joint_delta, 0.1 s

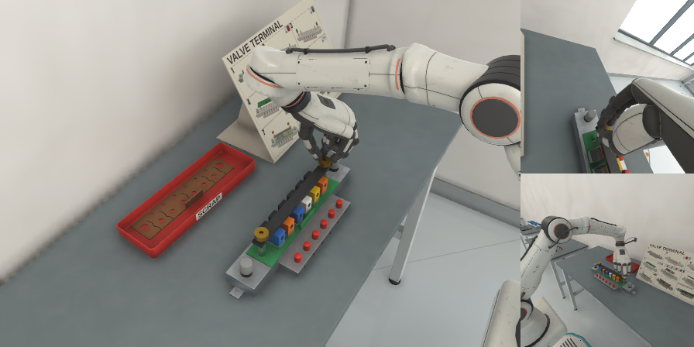R joints 5 38 72 -68 118 96, 628 -173 937, 2 -3 -100, -73 -68 0, 6, tips 24 54 174, 33 72 174, 10 91 179, -14 61 80, -31 59 73. Torso joints 449. Base. Camera 306 631 1695, 38 -61 -69, -86 -51 -1

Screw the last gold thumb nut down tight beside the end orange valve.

R499502507512501498528t498481502i502524503m499511498r500498505l501498504 B500500500
